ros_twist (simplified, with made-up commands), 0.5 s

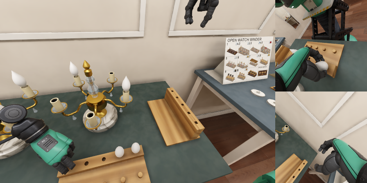R 536 -329 464, 1 1 -100, 98 20 1, 44, tips 15 17 124, 24 76 125, 6 76 125, -10 40 66, -21 39 60. L 336 180 68, -1 0 -100, 65 76 -1, 27, tips 15 -25 124, 24 -68 125, 6 -68 125, -10 -40 59, -21 -40 53. Base. Head -14 32. Camera 154 -22 518, 73 -21 -65, -24 -97 4

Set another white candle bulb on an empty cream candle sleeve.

right_twist: {linear: {x: 0.000, y: 0.000, z: 0.000}, angular: {x: 0.00, y: 0.00, z: 0.00}}
right_gripper: {position: 0.044}
right_thumb: {thumb_x: 0.000, thumb_y: 0.000, thumb_z: 0.000}
right_index: {index_x: 0.000, index_y: 0.000, index_z: 0.000}
right_middle: {middle_x: 0.000, middle_y: 0.000, middle_z: 0.000}
right_ring: {ring_x: 0.000, ring_y: 0.000, ring_z: 0.000}
right_little: {little_x: 0.000, little_y: 0.000, little_z: 0.000}
left_twist: {linear: {x: 0.004, y: 0.001, z: 0.108}, angular: {x: 0.00, y: 0.00, z: 0.03}}
left_gripper: {position: 0.013}
left_thumb: {thumb_x: 0.000, thumb_y: 0.000, thumb_z: 0.000}
left_index: {index_x: 0.000, index_y: 0.000, index_z: 0.000}
left_middle: {middle_x: 0.000, middle_y: 0.000, middle_z: 0.000}
left_ring: {ring_x: -0.002, ring_y: -0.002, ring_z: -0.001}
left_little: {little_x: 0.000, little_y: 0.000, little_z: 0.000}
cmd_vel: {linear: {x: 0.000, y: 0.000}, angular: {z: 0.000}}
head: {pan: 0.00, tilt: 0.00}
